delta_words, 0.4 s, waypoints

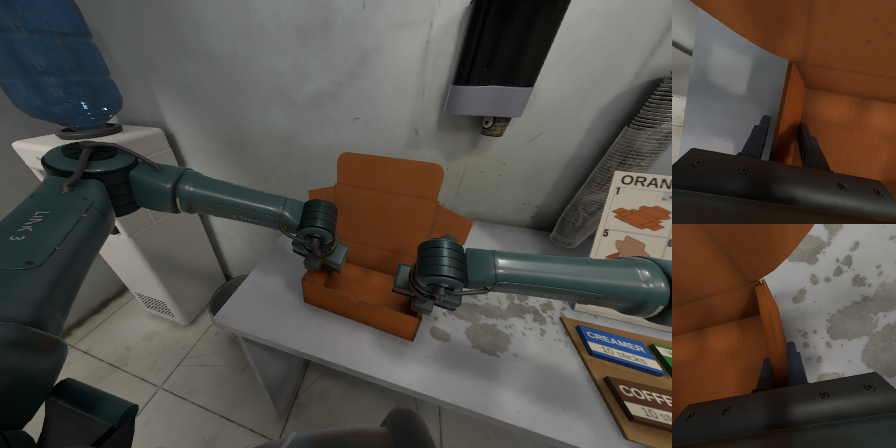R 179 416 308, 16 90 40, 92 1 -39, 10. L -34 401 391, -2 91 41, 91 19 -38, 38. Base. Head 15 35. Camera 439, 0 58 82, 100 0 0

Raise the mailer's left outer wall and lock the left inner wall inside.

R right 1 down 13 away 1 tipaway 1 tipright 1 close 1 L left 4 down 8 away 9 tipaway 8 cw 1 tipleft 1 close 3 B500500500
